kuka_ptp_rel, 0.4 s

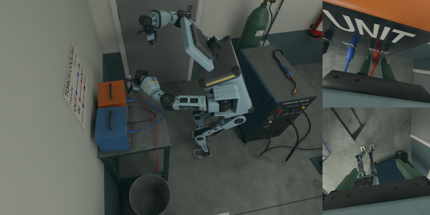R joints 153 36 -104 76 -53 115 -136, 498 -250 1131, -31 1 -95, 0 -100 -1, 110. L joints 108 -1 -78 57 -138 82 -109, 701 1 877, 54 13 -83, 23 -97 -1, 30. Torso joints 369. Base. Camera 412 1012 2049, 2 -60 -80, -100 -3 -1

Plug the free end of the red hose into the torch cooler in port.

R: PTP_REL {A1 0.03, A2 0.02, A3 0.01, A4 0.07, A5 0.02, A6 -0.01, A7 0.06}
L: PTP_REL {A1 1.06, A2 1.65, A3 0.41, A4 6.08, A5 0.75, A6 4.15, A7 2.41}
